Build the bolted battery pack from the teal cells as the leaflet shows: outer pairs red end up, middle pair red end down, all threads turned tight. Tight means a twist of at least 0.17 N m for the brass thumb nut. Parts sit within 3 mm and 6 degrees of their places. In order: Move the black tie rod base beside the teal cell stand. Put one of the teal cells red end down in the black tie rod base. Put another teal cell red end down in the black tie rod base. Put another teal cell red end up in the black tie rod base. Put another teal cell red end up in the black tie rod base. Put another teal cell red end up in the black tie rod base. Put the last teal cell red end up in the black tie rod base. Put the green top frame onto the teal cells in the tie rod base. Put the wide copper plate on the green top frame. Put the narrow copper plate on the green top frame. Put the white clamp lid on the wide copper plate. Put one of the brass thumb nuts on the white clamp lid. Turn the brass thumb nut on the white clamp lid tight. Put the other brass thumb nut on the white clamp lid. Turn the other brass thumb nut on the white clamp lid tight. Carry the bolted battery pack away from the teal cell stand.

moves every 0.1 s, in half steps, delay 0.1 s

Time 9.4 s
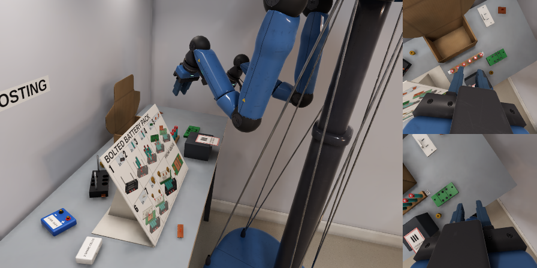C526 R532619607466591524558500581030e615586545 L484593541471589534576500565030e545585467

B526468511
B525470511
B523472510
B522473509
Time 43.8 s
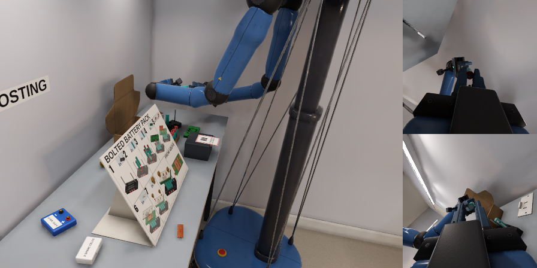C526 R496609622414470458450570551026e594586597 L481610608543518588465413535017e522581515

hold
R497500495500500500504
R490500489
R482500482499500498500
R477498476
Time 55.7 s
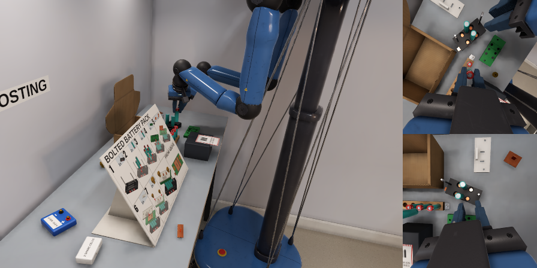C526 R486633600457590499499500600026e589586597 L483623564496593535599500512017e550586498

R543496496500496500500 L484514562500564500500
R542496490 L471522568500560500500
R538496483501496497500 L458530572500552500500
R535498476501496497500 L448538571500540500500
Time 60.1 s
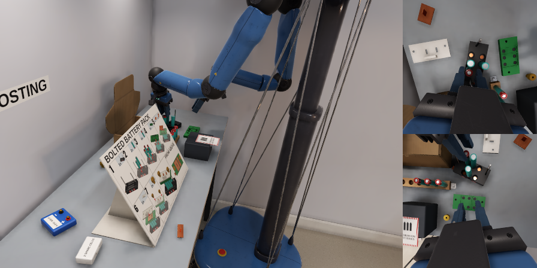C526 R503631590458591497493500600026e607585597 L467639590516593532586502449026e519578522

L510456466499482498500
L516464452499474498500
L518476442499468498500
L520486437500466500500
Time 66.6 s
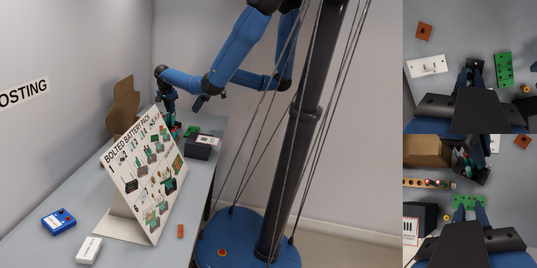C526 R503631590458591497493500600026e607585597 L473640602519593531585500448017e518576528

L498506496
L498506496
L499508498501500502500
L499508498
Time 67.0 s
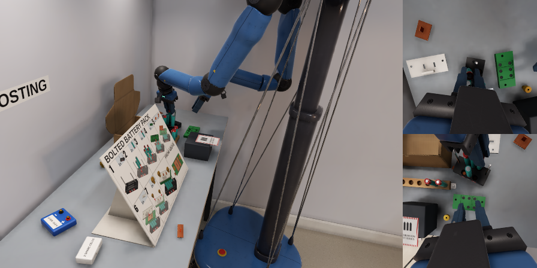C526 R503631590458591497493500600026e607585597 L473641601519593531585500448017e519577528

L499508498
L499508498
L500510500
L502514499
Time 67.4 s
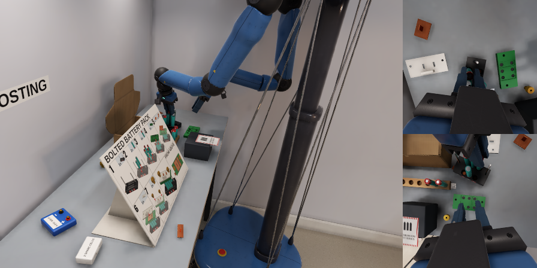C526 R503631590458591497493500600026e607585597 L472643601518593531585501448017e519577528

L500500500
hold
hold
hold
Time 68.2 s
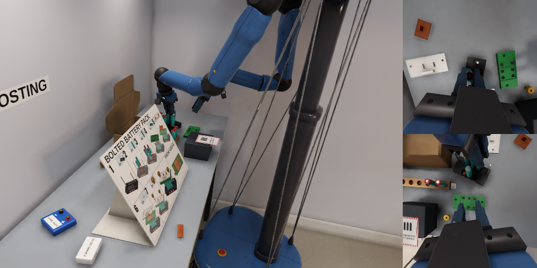C526 R503631590458591497493500600026e607585597 L472643601518593531585501448017e519577528

L502506499
L502512499
L502516499
L500500500
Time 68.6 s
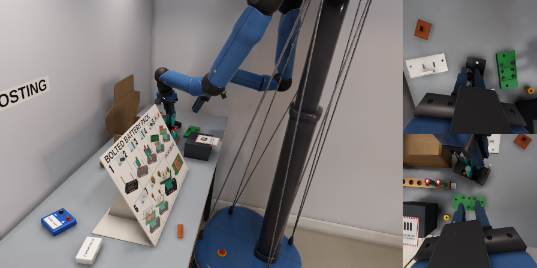C526 R503631590457590497493500600026e607585597 L472643601518593532585502448017e519577528

hold
hold
hold
hold
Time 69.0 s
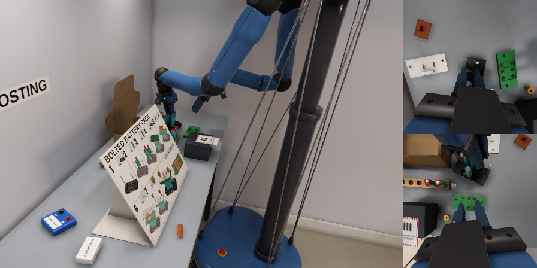C526 R502632590458591497493500600026e607585597 L472643601518593531585501448017e519577528

hold
hold
L499504498
L499506498
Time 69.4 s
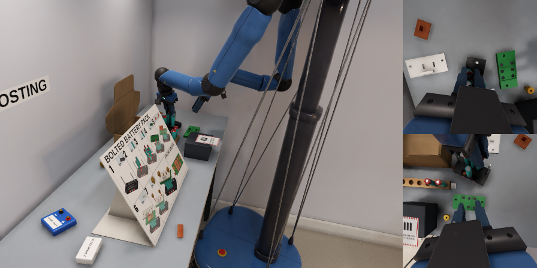C526 R503631590458591497493500600026e607585597 L472643601518593531585501448017e519577527

L499508498
hold
hold
L499506498
L498506501
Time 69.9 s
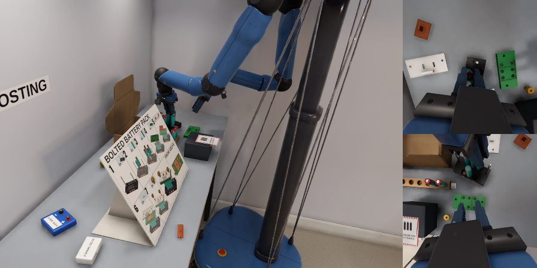C526 R503631590457590497493500600026e607585597 L472643601518593532585501448017e519577528

L500506500
L502506499
hold
L503506496
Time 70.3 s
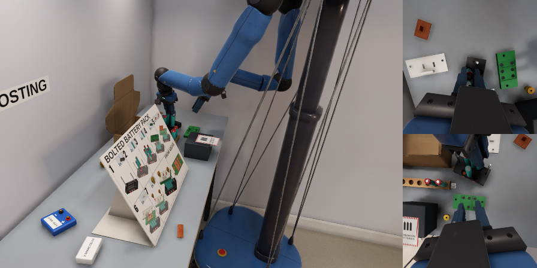C526 R503631590458591497493500600026e607585597 L472643601518593532585502448017e519577527

L500506496
hold
hold
L498508496
L496508497
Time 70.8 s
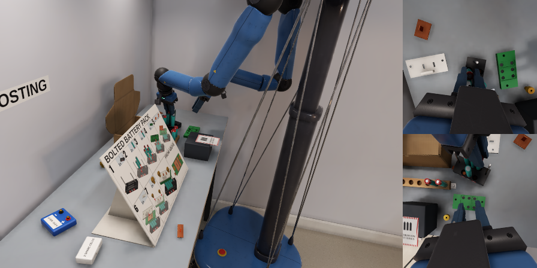C526 R503631590458590497493500600026e607585597 L472643601518593532585502448017e519577527

hold
L498506501
hold
L498506501
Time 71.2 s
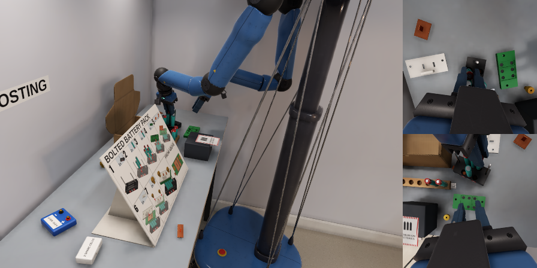C526 R503631590457590497493500600026e607585597 L472643601518593532585501448017e518576528

L499506503
L502506504
hold
L504506503
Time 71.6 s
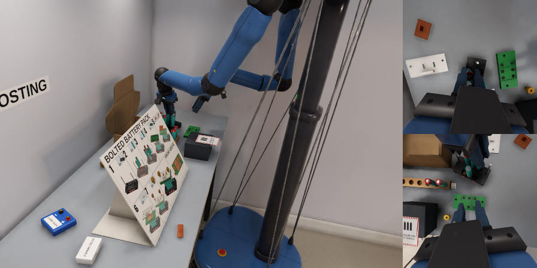C526 R503631590458591497493500600026e607585597 L472643601518593531585501448017e518576528

L504506500
L506506499
L505506497
L506506495
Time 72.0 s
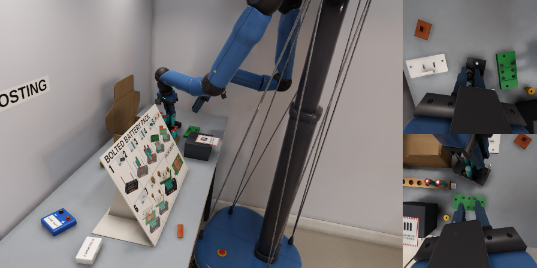C526 R503631590458591497493500600026e607585597 L473643601517593532585502448017e519577527

L504506494
L501506493
L500508491
L500508491
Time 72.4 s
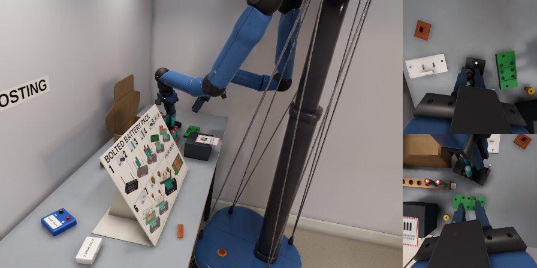C526 R503631590458591497493500600026e607585597 L473643601518593533585502448017e519577527

L497508490
L496508491
L495508494
L496508496
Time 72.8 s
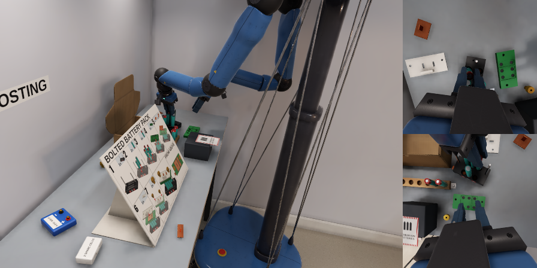C526 R503631590457590497493500600026e607585597 L472643600518593533585502448017e519577527

L497508499
L496508502
L497508504
L500506504
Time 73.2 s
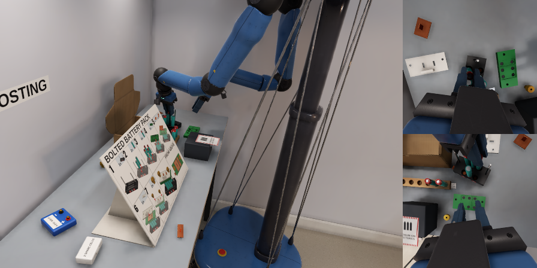C526 R503631590458590497493500600026e607585597 L472643600518593531585501448017e518576527

L499506507
L500506509
L501506506
L504506503
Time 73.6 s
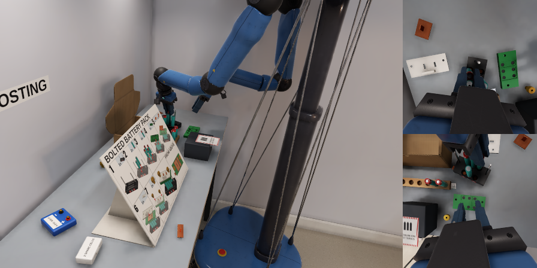C526 R503631590458591497493500600026e607585597 L472643601518593531585501448017e518576528

L505506502
L505506502
L507506501
hold
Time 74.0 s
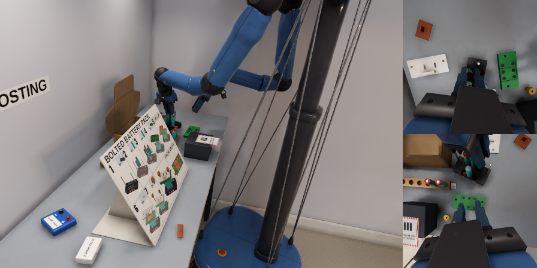C526 R503631590458591497493500600026e607585597 L472643602517593532585502448017e518576528

L506506499
L506506499
L508508498
hold
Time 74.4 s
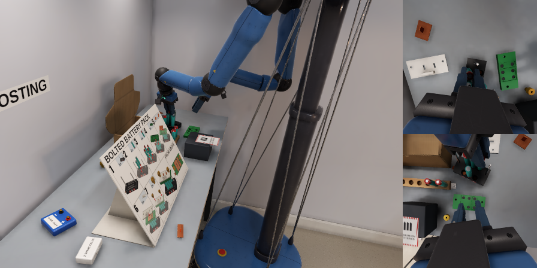C526 R503631590458591497493500600026e607585597 L473643602517593532585502448017e519577528

L505506497
L506506495
hold
L504506498
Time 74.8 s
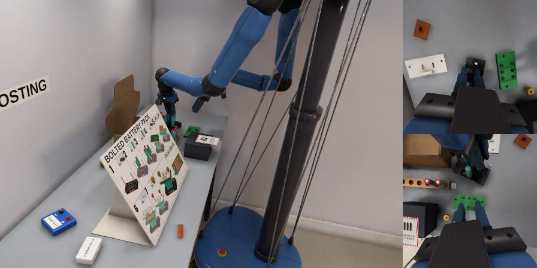C526 R503631590458591497493500600026e607585597 L473643601517593532585502448017e519577527

L503504501
L503502501
L503502501500498500500
L500506500
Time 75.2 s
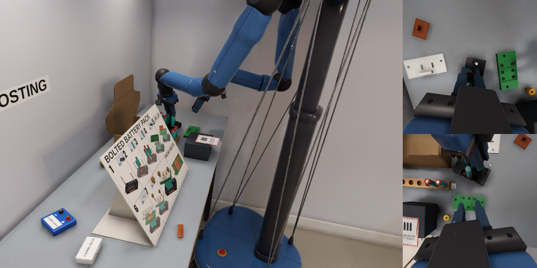C526 R503631590458591497493500600026e607585597 L473644601517593531585502448017e519577527

L500506500501500502500
L500506500
L500506500
L500508500498500501500
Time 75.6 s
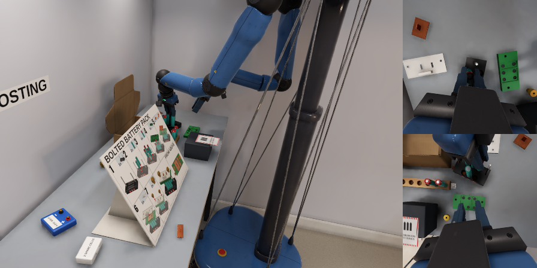C526 R503631590458591497493500600026e607585597 L473645601516593532586503448017e520577527

L500510500
hold
hold
L500508500499500498500
L501506497
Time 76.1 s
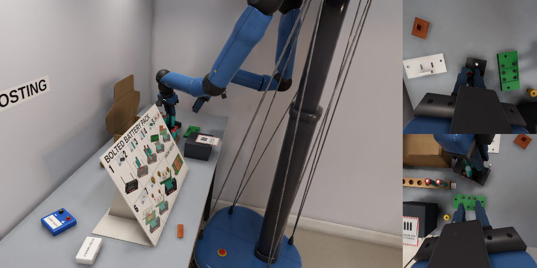C526 R503631590458590497493500600026e607585597 L473645601516594531586502448017e519577528

hold
L498500501
hold
hold
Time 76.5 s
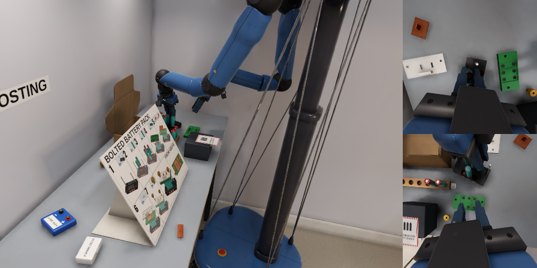C526 R503631590458591497493500600026e607585597 L473645601517593531586502448017e519577528

L500500500
hold
L500500500500500500510
L500500500500500500509
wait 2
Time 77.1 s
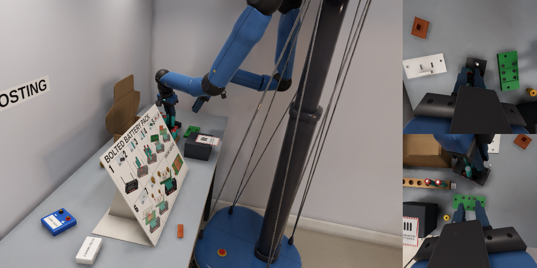C526 R503631590458591497493500600026e607585597 L473645601517594531586501448017e519577528

L500498500
L500492500
L500482500
L501466497500498500500
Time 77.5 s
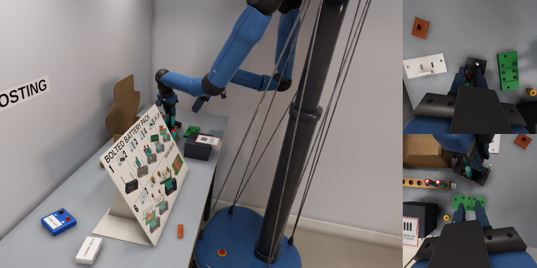C526 R503631590458591497493500600026e607585597 L473645601517594531586502448026e519577528

L503456492500496500500
L505452479500490500500
L506454468500482500500
L508464453500476500500
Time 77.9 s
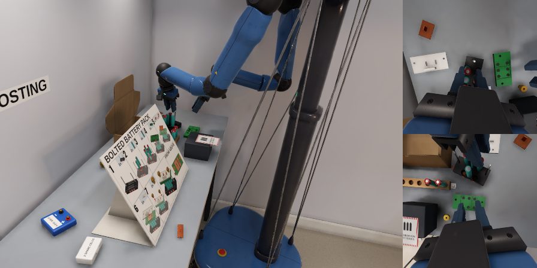C526 R503631590458591497493500600026e607585597 L473636599515594532588502452026e522578525

L511474441501470497500
L513484436501466497500
L512492434500464500500
L513498433500464500500
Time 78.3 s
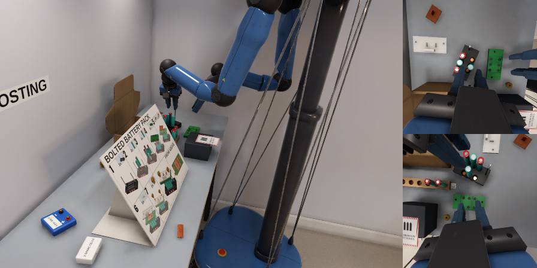C526 R503631590458591497493500600026e607585597 L476630587509593535596501472026e530583515

L513502433499464498500
L512508434499466498500
L512512434500466500500
L513516433500464500500
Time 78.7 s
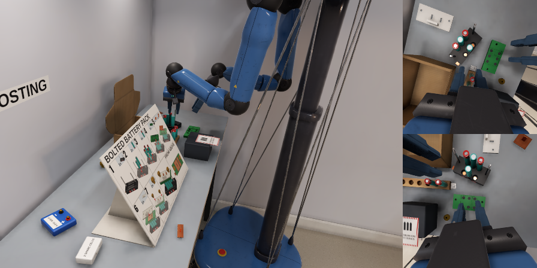C526 R503631590458591497493500600026e607585597 L479630573500593536600501499026e542586504

L512522434500466500500
L510530444500470500500
L506538459500476500500
L503544479500484500500
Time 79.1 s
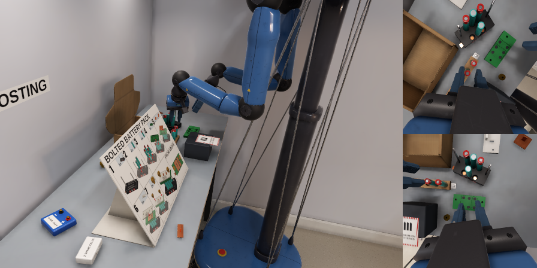C526 R503631590458591497493500600026e607585597 L481635559491593535597501525026e554586495

L499544494500490500500
L496540504
L496536511
L498524510
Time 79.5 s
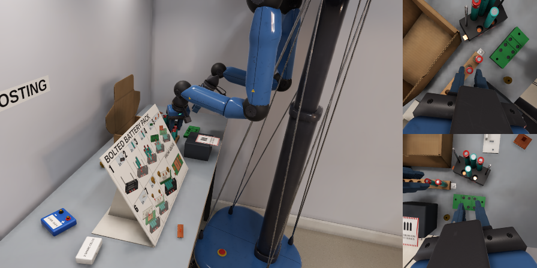C526 R503631590458591497493500600026e607585597 L481644556488593534594500533026e556586494

L498514505
hold
hold
hold
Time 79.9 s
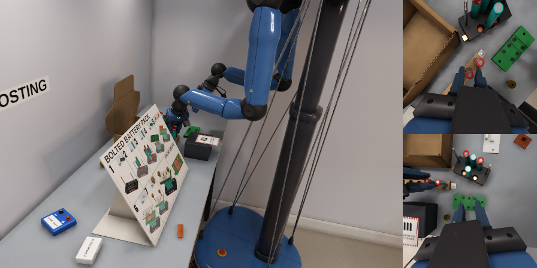C526 R503631590458591497493500600026e607585597 L481648558488593534594501533026e555586495

hold
hold
L500500500499500498487
hold
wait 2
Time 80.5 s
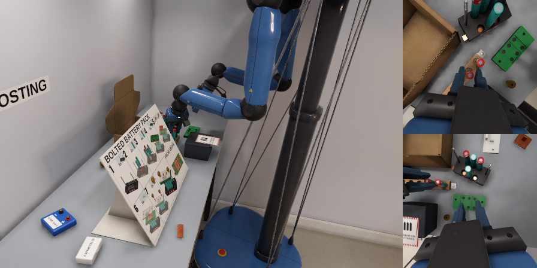C526 R503631590458591497493500600026e607585597 L481648558488593534594500533026e555586495

hold
hold
L500496500
L500488500500500500495
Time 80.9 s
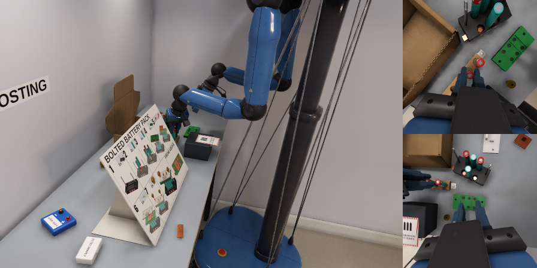C526 R503631590458591497493500600026e607585597 L481648558488593534594500533017e555586495

L500476500
L500454500
L501436502
L501424506500504500500
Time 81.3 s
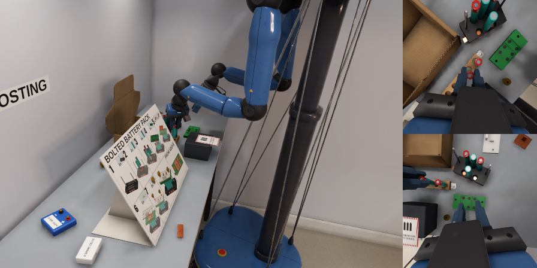C526 R503631590458591497493500600026e607585597 L481640558488593534594500533017e555586495

L497420513500510500500
L494432519500518500500
L493452526500524500500
L491474536500530500500
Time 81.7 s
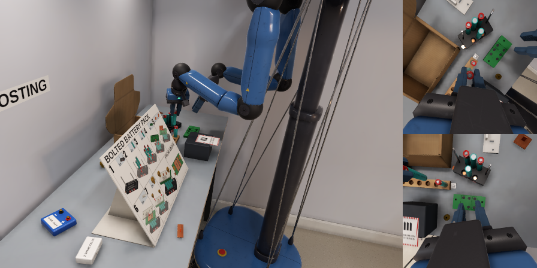C526 R503631590458591497493500600026e607585597 L480625561491593535597500523017e552586497

L489492541500534500500
L489504541500536500500
L491510540502538499500
L491514540502538499500
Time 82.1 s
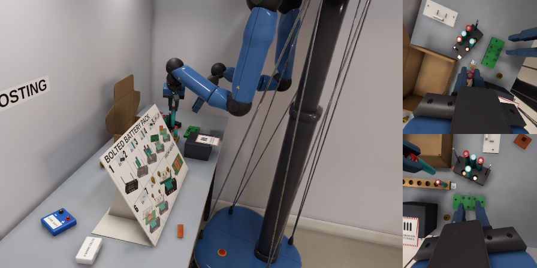C526 R503631590458591497493500600026e607585597 L478624570501593536600500497017e543586503

L491518540500536500500
L489522541501536502500
L491528540501536502500
L491534536500534500500
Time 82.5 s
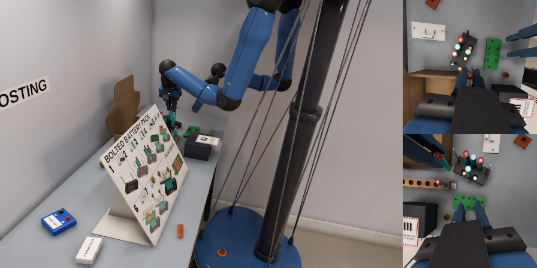C526 R503631590458591497493500600026e607585597 L475629579511593535595500469017e534584510

L491538531500528500500
L494538523500520500500
L496534515500514500500
L499524507
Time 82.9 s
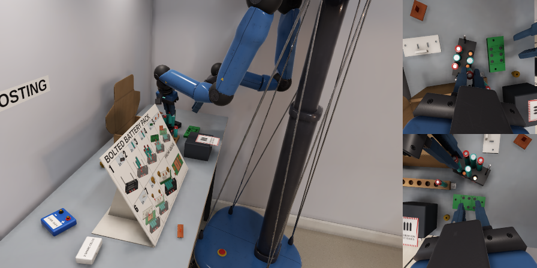C526 R503631590458591497493500600026e607585597 L474637585518593531587500451017e527582516

L500514500501502502500
L501508497
hold
hold
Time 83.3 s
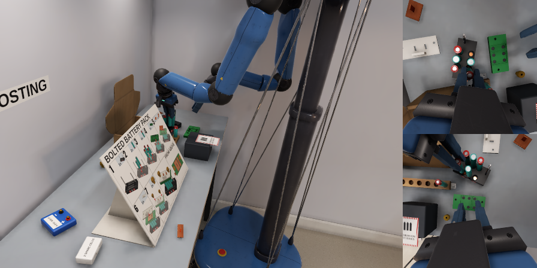C526 R503631590458591497493500600026e607585597 L474640585518593532586501449017e526582517

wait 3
L501500502
L502504504502500499500
L502506504
L500508504
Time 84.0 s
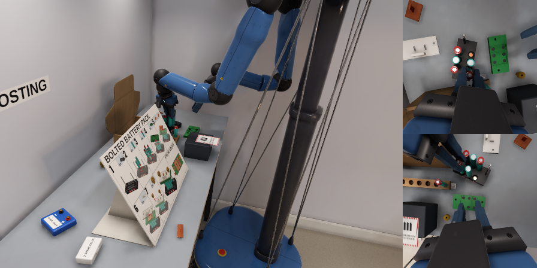C526 R503631590458591497493500600026e607585597 L474641586518593532586500449017e526582517

L502508504
L501508502
L500508500
L500508500
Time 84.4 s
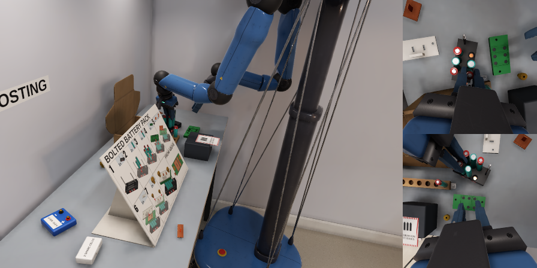C526 R503631590458591497493500600026e607585597 L474643586518593532586500449017e525582517

L500510500
L500510500501500502500
L500506500
L500506500
